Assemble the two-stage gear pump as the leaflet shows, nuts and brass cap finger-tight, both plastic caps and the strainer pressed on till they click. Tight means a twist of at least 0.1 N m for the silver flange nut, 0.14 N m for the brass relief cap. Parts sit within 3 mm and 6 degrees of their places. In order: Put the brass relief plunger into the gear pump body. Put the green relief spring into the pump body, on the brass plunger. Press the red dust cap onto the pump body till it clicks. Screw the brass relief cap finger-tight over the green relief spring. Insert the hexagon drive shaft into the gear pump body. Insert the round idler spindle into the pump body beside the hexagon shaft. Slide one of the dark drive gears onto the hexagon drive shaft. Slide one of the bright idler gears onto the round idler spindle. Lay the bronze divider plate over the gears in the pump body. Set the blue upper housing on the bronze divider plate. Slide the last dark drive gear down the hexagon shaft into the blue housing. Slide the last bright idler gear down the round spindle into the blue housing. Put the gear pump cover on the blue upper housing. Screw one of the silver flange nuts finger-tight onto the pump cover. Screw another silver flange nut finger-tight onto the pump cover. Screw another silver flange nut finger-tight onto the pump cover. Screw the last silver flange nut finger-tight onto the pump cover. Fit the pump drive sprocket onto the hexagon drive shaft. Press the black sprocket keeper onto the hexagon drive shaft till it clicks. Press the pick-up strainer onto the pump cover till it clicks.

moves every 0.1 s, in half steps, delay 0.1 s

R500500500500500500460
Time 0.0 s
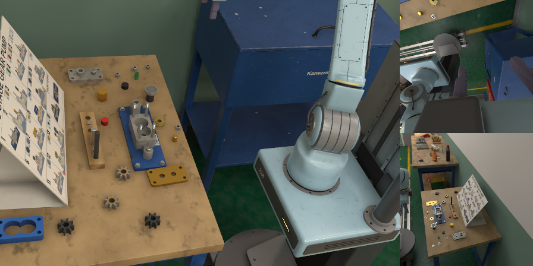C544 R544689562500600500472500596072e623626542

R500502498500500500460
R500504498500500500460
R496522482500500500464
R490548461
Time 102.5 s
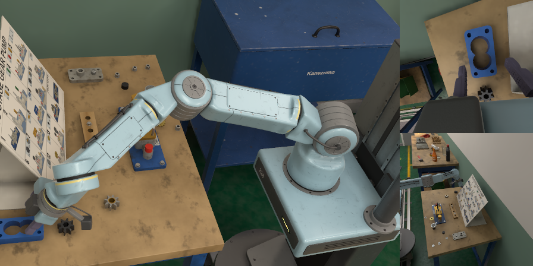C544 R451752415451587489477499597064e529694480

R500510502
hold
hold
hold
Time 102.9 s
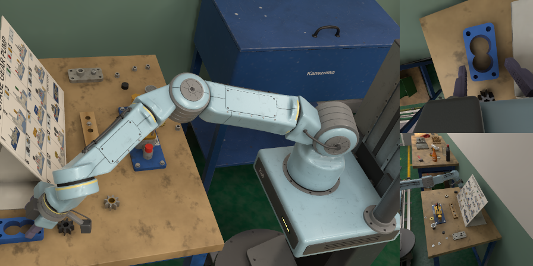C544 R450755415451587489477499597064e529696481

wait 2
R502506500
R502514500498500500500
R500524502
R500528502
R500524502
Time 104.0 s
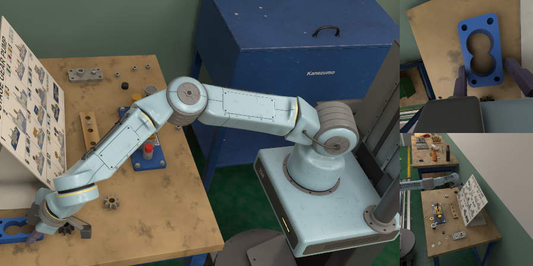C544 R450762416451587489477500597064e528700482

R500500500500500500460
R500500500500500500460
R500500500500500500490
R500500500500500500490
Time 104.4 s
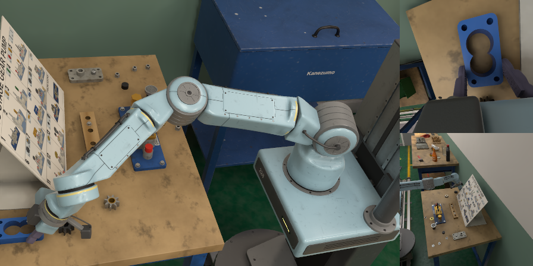C544 R450762416451587489477500597055e528700482

R500500500500500500490
hold
hold
R500482498
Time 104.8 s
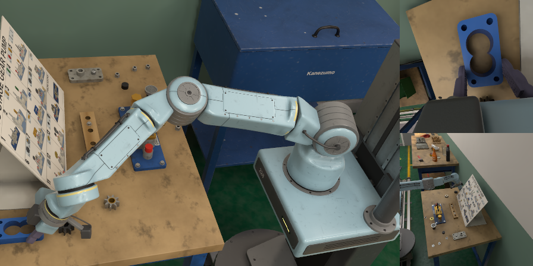C544 R450762416451587489477500597055e528700482

R500462500
R500430500
R500410500
R500396500
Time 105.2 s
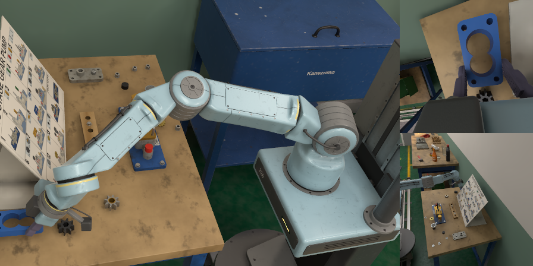C544 R450751416451587488477500597055e529695482

R500398500
R500398500e511460493
R502398500e508474497
R515398511502508500500e512462503
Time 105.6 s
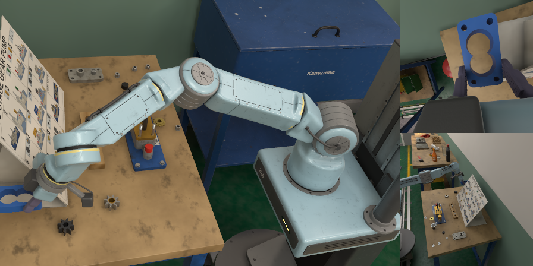C544 R451729416451587489477500597055e531684481

R532400523502516500500
R559410540500528502500
R581426560500538500500
R591456577500546500500
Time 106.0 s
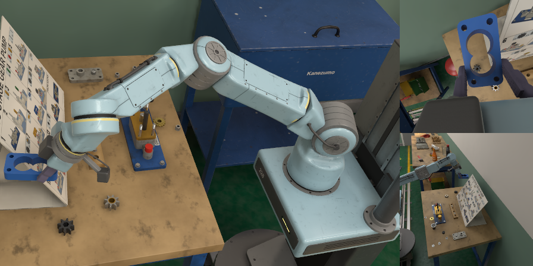C544 R460709422450586497492500600055e536672485

R591482585500550498500
R586500590500552498500e538448568
R581502596502554498500e538454564
R573502599502552498500
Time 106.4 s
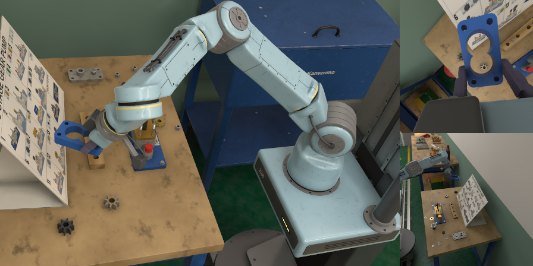C544 R479704440452586515529500596055e544657501

R567502605500552498500
R558502610500552500500
R552502613500554500500
R543502617500554498500
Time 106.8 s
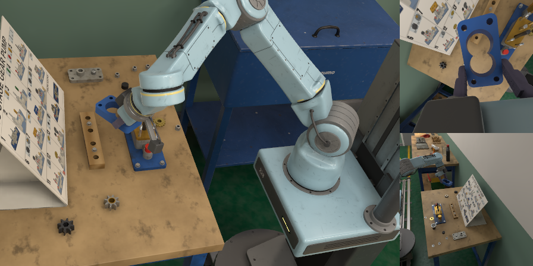C544 R492704463461586532563501578055e553649514

R535502620500552498500
R527504619502550498500
R521512614502548498500e529500551
R513534594500538500500
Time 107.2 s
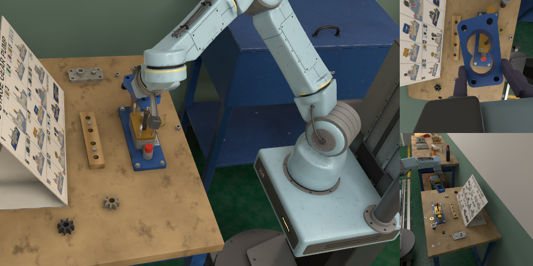C544 R500705488476586544587500549055e562644525

R507558573500530500500
R504580549502520500500
R501594532500512500500
R500592518500506500500
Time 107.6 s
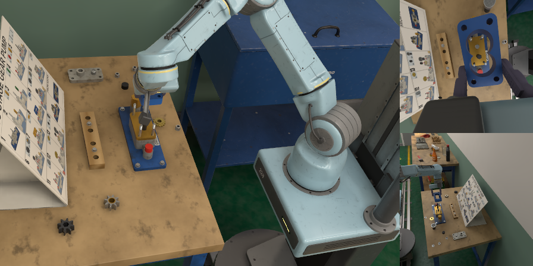C544 R501719502484586548595500531055e562650535

R501582508
R502560500
R500538500500500498500
R500520500
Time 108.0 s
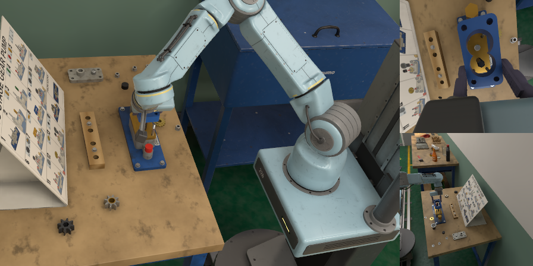C544 R501733503485586548596500529055e556659538

R500508498
hold
hold
hold
hold
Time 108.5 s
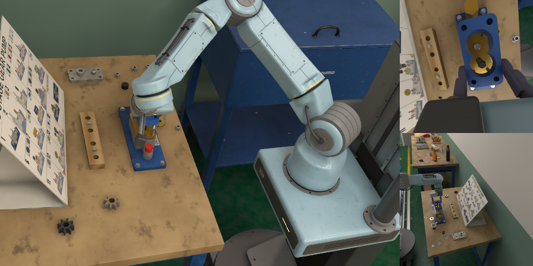C544 R501736503486587548596500529055e555661538

hold
R500502500
R500506500
R500508500
R500512500
R500518500
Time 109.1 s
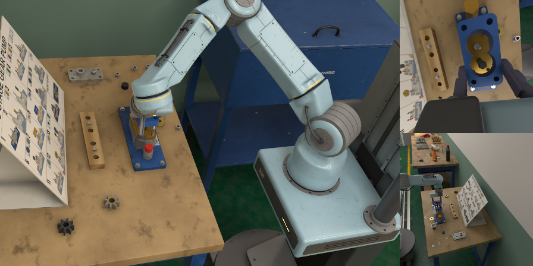C544 R501738503486587548596500529055e555662538

R500524500
R500532500e487526507
R500536500
R500534500
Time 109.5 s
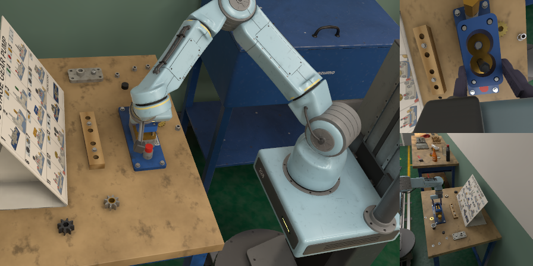C544 R501744503486587548596499529055e553666539

R500524500
R502514500
hold
hold
